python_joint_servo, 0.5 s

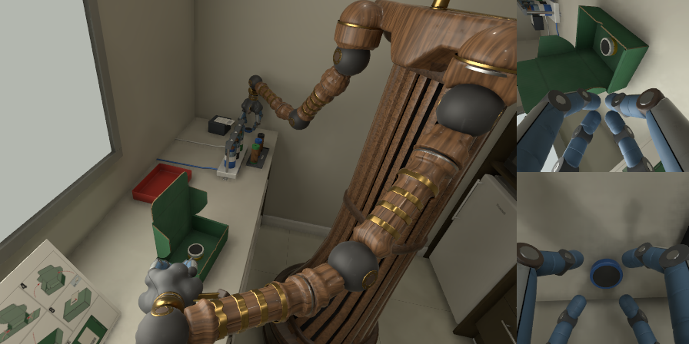R joints 92 31 -19 73 8 -98 -1, 192 -934 57, -1 -9 -100, 29 -95 9, 74, tips 0 -47 178, 47 0 178, 0 47 178, -48 0 178. L joints 26 41 -22 61 70 -108 -49, 756 192 196, -12 -81 -57, -61 52 -60, 16, tips 0 18 179, 17 0 179, 0 -17 178, -17 0 179. Torso joints 529. Base. Camera 776 677 846, -33 -76 -56, -94 32 12
right.servo_j([1.610, 0.549, -0.327, 1.281, 0.143, -1.710, -0.013])
right.gripper.move(0.074)
right.move_thumb(0.000, -0.047, 0.178)
right.move_index(0.047, 0.000, 0.178)
right.move_middle(0.000, 0.047, 0.178)
right.move_ring(-0.048, 0.000, 0.178)
left.servo_j([0.446, 0.714, -0.380, 1.058, 1.228, -1.877, -0.848])
left.gripper.move(0.016)
left.move_thumb(0.000, 0.018, 0.179)
left.move_index(0.017, 0.000, 0.179)
left.move_middle(0.000, -0.017, 0.178)
left.move_ring(-0.017, 0.000, 0.179)
torso.move(0.529)
base.move(0.000, 0.000, 0.000)

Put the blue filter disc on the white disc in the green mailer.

right.servo_j([1.587, 0.602, -0.315, 1.103, 0.157, -1.631, -0.034])
right.gripper.move(0.078)
right.move_thumb(0.000, -0.049, 0.179)
right.move_index(0.049, 0.000, 0.179)
right.move_middle(0.000, 0.049, 0.179)
right.move_ring(-0.049, 0.000, 0.179)
left.servo_j([0.447, 0.714, -0.380, 1.057, 1.228, -1.878, -0.848])
left.move_index(0.017, 0.000, 0.178)
left.move_ring(-0.018, 0.000, 0.179)
